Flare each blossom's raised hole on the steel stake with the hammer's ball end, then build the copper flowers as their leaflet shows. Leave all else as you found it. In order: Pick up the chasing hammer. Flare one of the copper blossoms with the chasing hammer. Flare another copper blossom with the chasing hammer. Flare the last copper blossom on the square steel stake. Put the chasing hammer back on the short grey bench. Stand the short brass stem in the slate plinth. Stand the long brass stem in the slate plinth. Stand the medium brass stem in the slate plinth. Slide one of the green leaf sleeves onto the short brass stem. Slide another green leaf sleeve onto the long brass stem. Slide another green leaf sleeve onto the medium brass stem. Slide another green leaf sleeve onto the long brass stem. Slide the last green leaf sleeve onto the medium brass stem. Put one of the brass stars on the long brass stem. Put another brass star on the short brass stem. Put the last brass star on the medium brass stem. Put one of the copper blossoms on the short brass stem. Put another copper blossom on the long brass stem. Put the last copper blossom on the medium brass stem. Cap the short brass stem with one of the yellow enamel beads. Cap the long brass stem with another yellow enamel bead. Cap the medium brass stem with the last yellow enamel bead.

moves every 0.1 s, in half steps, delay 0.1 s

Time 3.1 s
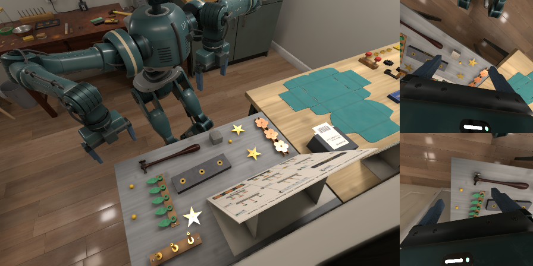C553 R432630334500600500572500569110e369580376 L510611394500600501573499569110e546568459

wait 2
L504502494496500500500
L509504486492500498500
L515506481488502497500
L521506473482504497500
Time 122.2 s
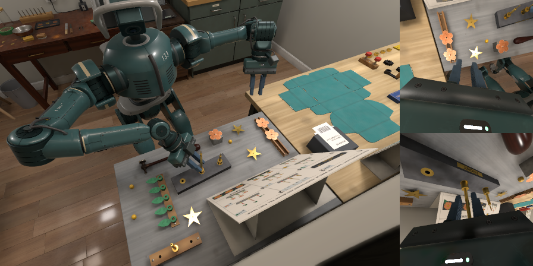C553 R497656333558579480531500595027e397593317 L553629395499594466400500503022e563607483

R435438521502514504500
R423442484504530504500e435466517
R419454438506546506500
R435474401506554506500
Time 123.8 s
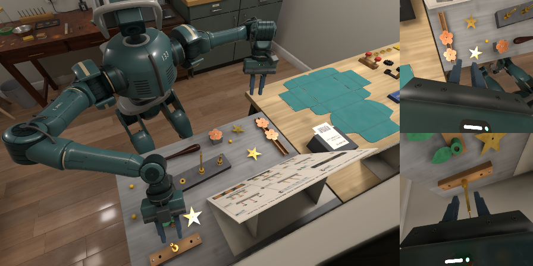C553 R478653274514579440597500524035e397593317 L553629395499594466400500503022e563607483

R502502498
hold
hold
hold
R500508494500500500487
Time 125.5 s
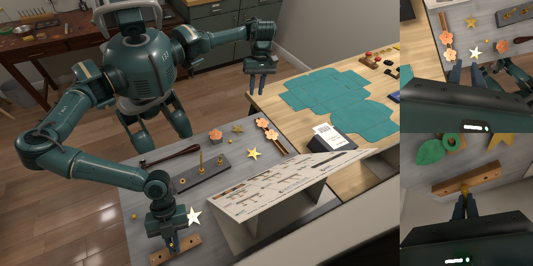C553 R479662267514579440597500523007e400598316 L553629395499594466400500503022e563607483

R500482502
R500464508500498500500
R501448524502490502500
R505446566506468504500
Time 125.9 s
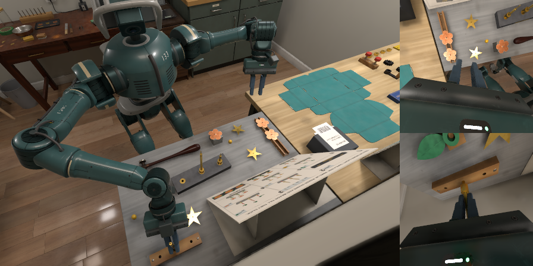C553 R479658267515579440597500523007e399596316 L553629395499594466400500503022e563607483

R511456607508442504500e444472509
R510472627506428504500
R510484635504424502500
R512496637500422498500
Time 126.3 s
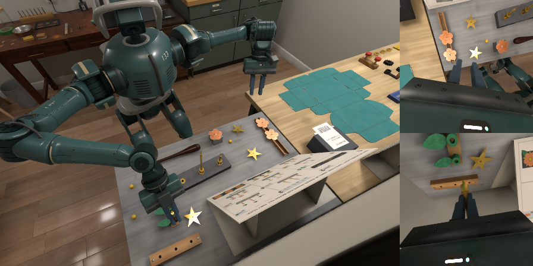C553 R481648291536582455577501563007e385591318 L553629395499594466400500503022e563607483

R512504635498424494500
R508518621496440494500
R506528596496458494500e488512499
R503532556498476496500e498510498
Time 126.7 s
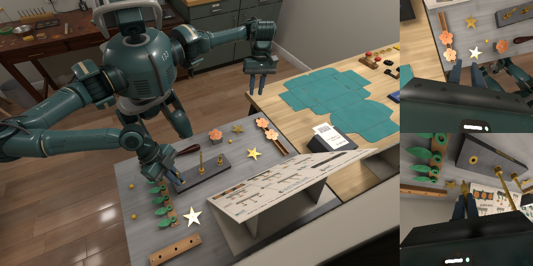C553 R483650319556579477538501593007e379594319 L553629395499594466400500503022e563606483

R501528518
R500518502
R500508500
R500504500
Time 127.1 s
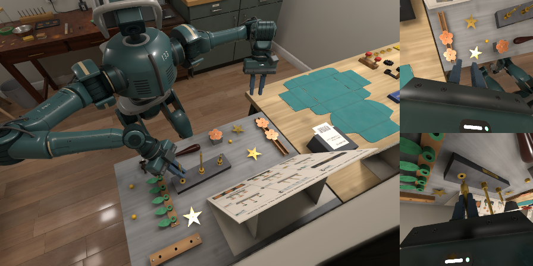C553 R483655323558579480531501595007e379596318 L553629395499594466400500503022e563606483

hold
hold
R500500500
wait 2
R498506498
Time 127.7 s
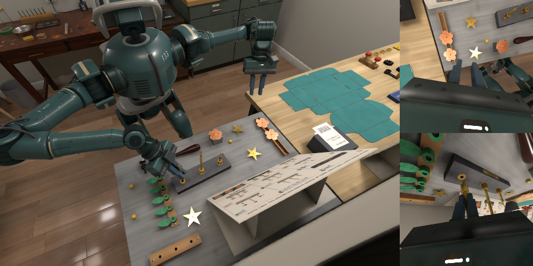C553 R483655323558579480532500595007e379596318 L553629395499594466400500503022e563606483

R498512498
R498512498
R500508498
R500508500
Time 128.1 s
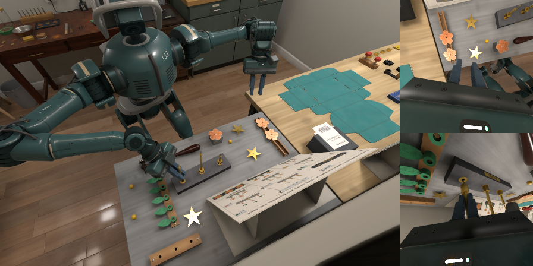C553 R483658323558579480532500595007e379597318 L553629395499594466400500503022e563606483

R500508500
R500508500
R500508500
hold
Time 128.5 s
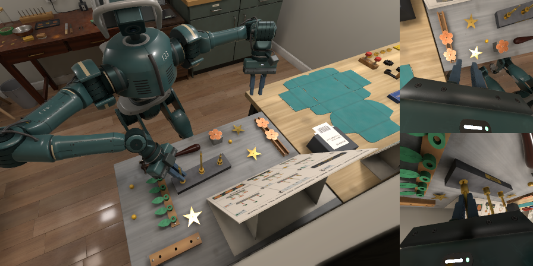C553 R483659323558579480531500595007e379598318 L553629395499594466400500503022e563606483

hold
hold
R500506500
R500514500
R500518500
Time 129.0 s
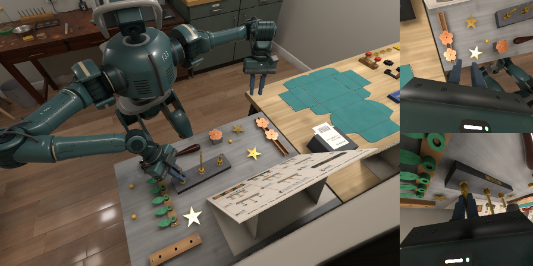C553 R483661323558579480532501595007e380599317 L553629395499594466400500503022e563606483

R500518500
R498524500
R498530500
hold
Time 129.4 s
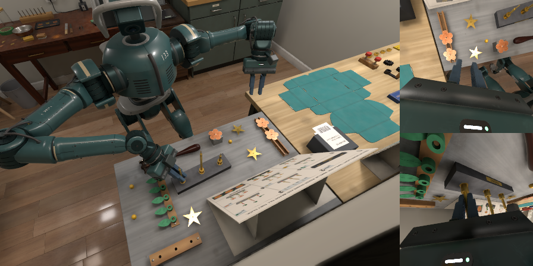C553 R483662323560578480531501595007e379599317 L553628395499594465400500503022e563606483

hold
R498520502
R498514502
R498512502
hold
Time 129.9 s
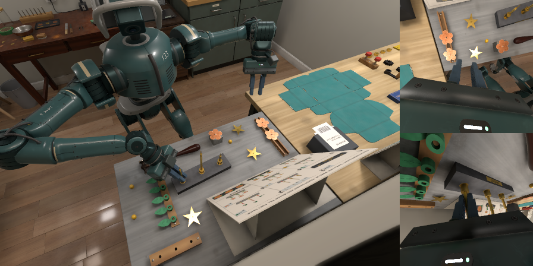C553 R483662323560577480531501595007e379600317 L553629395499594466400500503022e563606483

hold
R498504502
R498498502
R498496502
hold
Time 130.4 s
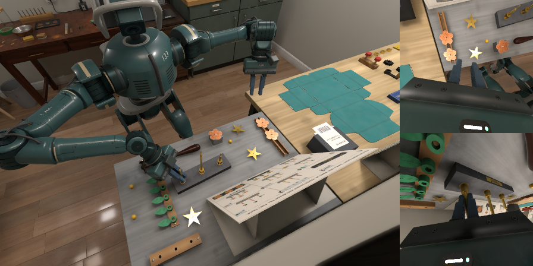C553 R483662323559578480532500595007e380600317 L553629395499594466400500503022e563606483

hold
hold
R498498500
R498500500500500500515
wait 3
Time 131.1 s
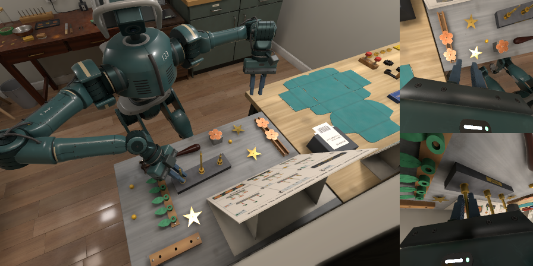C553 R483662323559578480532500595016e379600317 L553629395499594466400500503022e563606483

hold
R496496502
R492488504
R484478505
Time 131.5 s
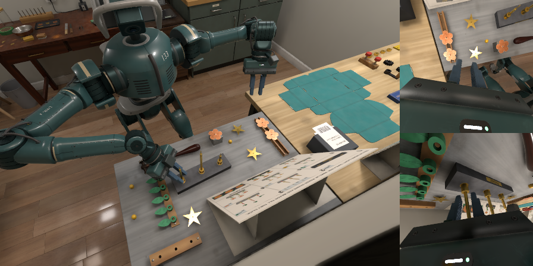C553 R482661323559578480532500595022e379599317 L553629395499594466400500503022e563606483

R476470509504502500512e469486511
R468466508518516499500e465486514
R462468508534534500500e459494514
R466482506550552500500e471500511
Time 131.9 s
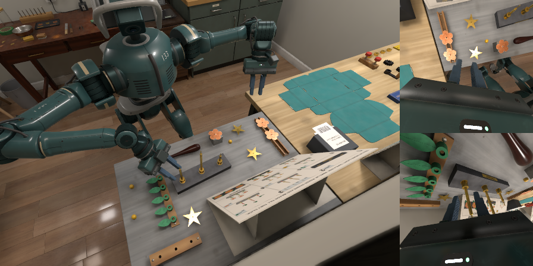C553 R475653325557580483544488589034e371597321 L553629395499594466400500503022e563606483

R472498505560564501500e482502507
R474504503564570503500e486502505
R474506501562572505500
R474510501560574509500
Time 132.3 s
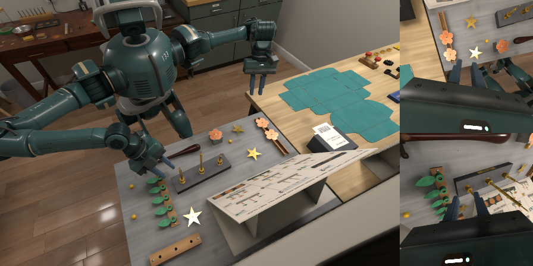C553 R470653326550586493577459550034e368597322 L553629395499594466400500503022e563607483

R476512503558574511500
R476512503555576513500
R474512501555576517500e496498502
R476512501553578519500e500492502
